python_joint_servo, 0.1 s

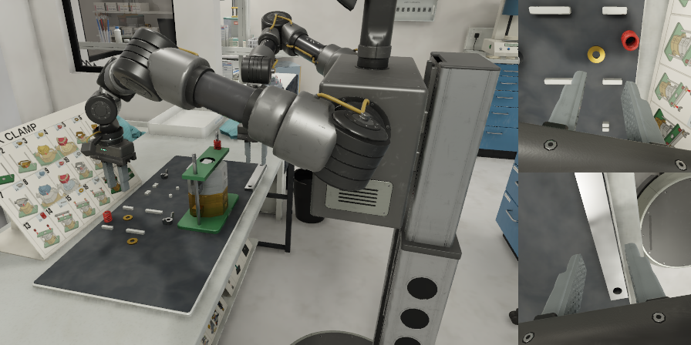R joints 113 37 -119 139 -67 1 94, 374 -250 897, 0 0 -100, -100 -6 0, 40. L joints 109 -3 -130 58 -63 38 54, 646 90 933, -1 -1 -100, 99 -17 0, 36. Torso joints 679. Base. Camera 46 827 1386, 26 -87 -43, -96 -28 0
right.servo_j([1.969, 0.645, -2.079, 2.430, -1.163, 0.014, 1.645])
right.gripper.move(0.040)
left.servo_j([1.900, -0.057, -2.276, 1.005, -1.101, 0.663, 0.934])
left.gripper.move(0.036)
torso.move(0.679)
base.move(0.000, 0.000, 0.000)

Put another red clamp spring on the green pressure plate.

right.servo_j([1.969, 0.647, -2.080, 2.433, -1.163, 0.013, 1.645])
left.servo_j([1.802, -0.081, -2.307, 0.804, -1.140, 0.677, 0.756])
